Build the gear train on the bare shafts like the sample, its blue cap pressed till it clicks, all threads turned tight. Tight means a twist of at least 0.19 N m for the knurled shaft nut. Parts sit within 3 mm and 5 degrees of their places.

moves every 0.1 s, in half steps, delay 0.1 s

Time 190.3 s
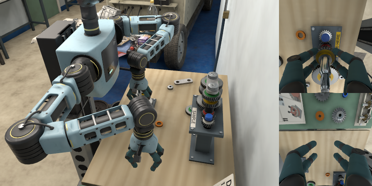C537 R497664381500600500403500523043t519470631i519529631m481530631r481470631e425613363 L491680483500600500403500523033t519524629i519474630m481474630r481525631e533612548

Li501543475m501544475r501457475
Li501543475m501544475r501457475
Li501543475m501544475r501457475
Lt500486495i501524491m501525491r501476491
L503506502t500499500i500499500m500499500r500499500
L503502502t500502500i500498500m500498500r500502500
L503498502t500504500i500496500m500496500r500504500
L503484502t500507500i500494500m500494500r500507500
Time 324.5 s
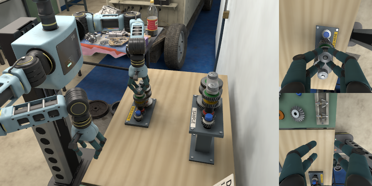C537 R448664394500600500403500523043t519470631i519529631m481530631r481470631e374611377 L491664483499600500401499513011t519513630i519486630m481491630r481510631e484611560

L500496500498648499500
L500496500498642499500t499491496i501512495
L500496500500604500500
L500494500500560500500
hold
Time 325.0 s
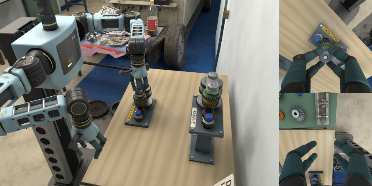C537 R448664394500600500403500523043t519470631i519529631m481530631r481470631e374611377 L492664483500600500463500593011t519513630i519486630m481491630r481509630e484611560

hold
hold
hold
L499496502498496499500t499496498i500506498m500507497r500493497
L499496502498494499500t500501500i500500499m500501500r500499500
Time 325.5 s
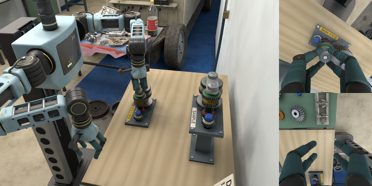C537 R448664394500600500403500523043t519470631i519529631m481530631r481470631e374611377 L492664483499600500473500596011t519513630i519486630m481491630r481509631e484611560

L499496502498492499500t500502500i500498500m500498500r500502500
L499496502500486500500t500503500i500496500m500496500r500504500
L499498502500450500500t500505500i500494500m500491500r500509500
L497498500500408500500t499506500i500494500m500490500r500510499
L498498503500376500500r500508500
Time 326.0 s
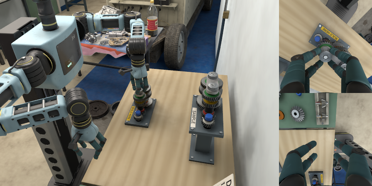C537 R448664394500600500403500523043t519470631i519529631m481530631r481470631e374611377 L492663483500600500459500591021t519518631i519481631m481485631r481516631e484611560

L498500503500360500500t499501500i500500501m500496500r500503500
L498500503500354500500m500499500
L499500502500352500500e501494498
L499498502500352500500i500501500
L499498502500352500500
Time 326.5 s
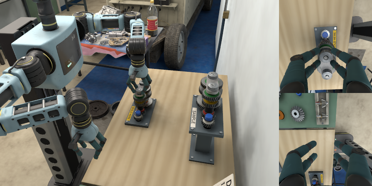C537 R448664394500600500403500523043t519470631i519529631m481530631r481470631e374611377 L492663483500600500402500519025t518521630i519480631m481479631r481521631e484611560

L498498503500352500500
L498500503501352498500
L498500503501352498500
L498500503501352498500
L498498503500352500500
